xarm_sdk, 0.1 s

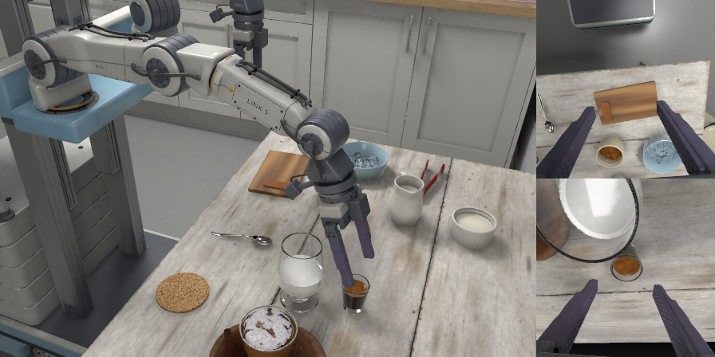R 968 -311 105, 34 -6 -94, 18 98 0, 72. L 607 53 229, 0 0 -100, 0 100 0, 80. Camera 1071 -975 719, -31 77 -56, 93 38 0
right.set_servo_cartesian([968.0, -311.2, 104.7, -180.0, 20.2, 169.6])
right.set_gripper_position(765)
left.set_servo_cartesian([607.0, 52.6, 229.2, 180.0, 0.0, -180.0])
left.set_gripper_position(850)

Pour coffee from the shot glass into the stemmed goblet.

right.set_servo_cartesian([969.3, -311.1, 98.0, -180.0, 20.6, 169.6])
left.set_servo_cartesian([607.0, 52.6, 229.0, 180.0, 0.0, -180.0])
